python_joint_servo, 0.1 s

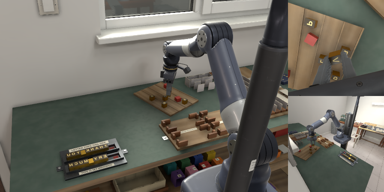R joints 1 51 59 0 70 -56, 633 -12 90, 1 0 -100, -82 58 -1, 23. Torso joints 410. Base. Camera -387 527 728, 80 -32 -50, -36 -93 1
arm.servo_j([0.021, 0.892, 1.027, 0.000, 1.213, -0.977])
arm.gripper.move(0.023)
torso.move(0.410)
base.move(0.000, 0.000, 0.000)

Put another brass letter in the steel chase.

arm.servo_j([-0.068, 0.801, 1.181, -0.002, 1.152, -0.630])
arm.gripper.move(0.000)
